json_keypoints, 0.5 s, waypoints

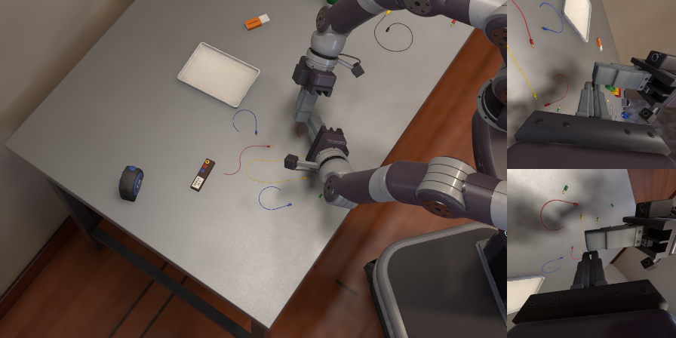R 440 -343 119, 42 50 -76, -13 86 49, 4. L 414 -327 101, -2 -91 -40, -43 -36 83, 4. Camera 726 368 1590, -9 -38 -92, -97 24 0
{"right": {"points": [390.3, -403.3, 210.1, 441.9, -353.6, 113.1, 438.9, -333.2, 124.9]}, "left": {"points": [416.2, -216.9, 149.3, 409.1, -331.0, 110.7, 419.1, -322.5, 91.1]}}

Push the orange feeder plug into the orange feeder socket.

{"right": {"points": [389.8, -402.8, 210.3, 442.0, -352.2, 114.3, 439.5, -335.0, 124.1]}, "left": {"points": [414.5, -216.6, 147.5, 405.1, -332.3, 112.9, 419.3, -320.2, 85.0]}}
